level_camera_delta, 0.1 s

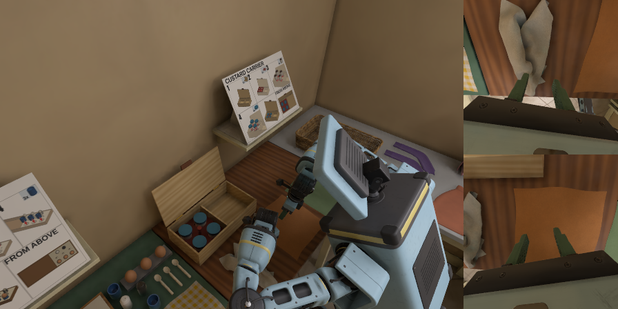R 233 1034 820, -24 96 10, 46 2 89, 51. L 121 1032 622, 0 100 0, 80 0 60, 48. Base. Camera 1141, 0 65 76, 100 0 0

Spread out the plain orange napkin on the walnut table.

R511503509498515497500 L504500510500512500500 B500500500
